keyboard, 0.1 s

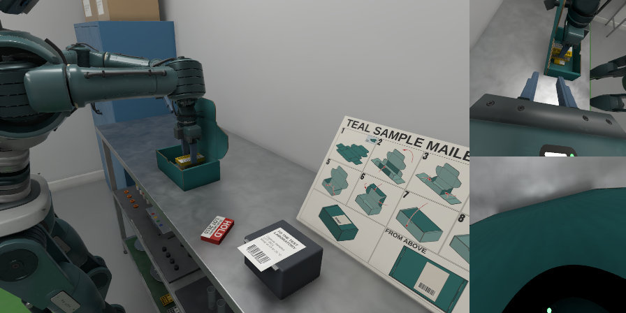R -162 411 952, 0 100 -1, 58 0 -82, 49. L -230 286 1141, 43 67 -61, -81 0 -58, 36. Base. Camera 474, 0 40 92, 100 1 0

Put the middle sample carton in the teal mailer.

R> a1 f3 x2
